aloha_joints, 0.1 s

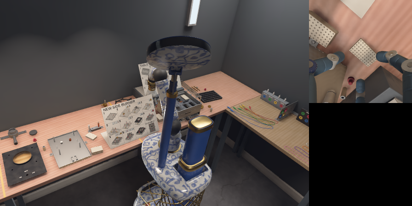R joints -7 27 -29 104 16 53 -37, 491 -118 84, -1 0 -100, 99 15 -1, 63, tips 0 -40 146, 34 19 146, -34 20 146. Torso joints 510. Base. Camera -814 814 1202, 66 -49 -57, -55 -83 8
[-0.129, 0.478, -0.499, 1.819, 0.272, 0.921, -0.641, 0.44, 0.000, -0.040, 0.146, 0.034, 0.019, 0.146, -0.034, 0.020, 0.146, 0.510, 0.000, 0.000, 0.000]

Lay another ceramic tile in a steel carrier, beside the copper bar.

[-0.100, 0.530, -0.467, 1.855, 0.309, 0.835, -0.673, 0.46, 0.000, -0.040, 0.146, 0.035, 0.020, 0.146, -0.035, 0.021, 0.146, 0.510, 0.000, 0.000, 0.000]
